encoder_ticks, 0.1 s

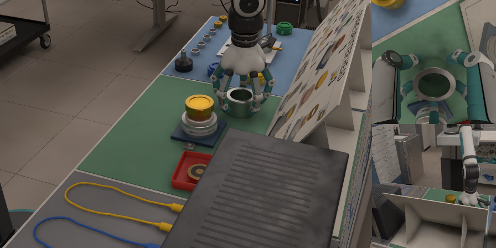R joints -19 67 66 0 47 100, 688 212 31, 0 0 -100, 15 -99 0, 80, tips 0 -48 147, 45 -15 146, 28 38 146, -28 39 146, -45 -14 146. Torso joints 817. Base. Camera 902 -790 664, -27 78 -57, 95 33 -1
1835,2810,2803,2045,2578,3188,80,0,-48,147,45,-15,146,28,38,146,-28,39,146,-45,-14,146,817,0,0,2048

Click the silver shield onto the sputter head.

1835,2810,2804,2045,2578,3188,75,0,-44,146,42,-14,146,26,36,146,-26,37,146,-42,-14,146,817,0,0,2048
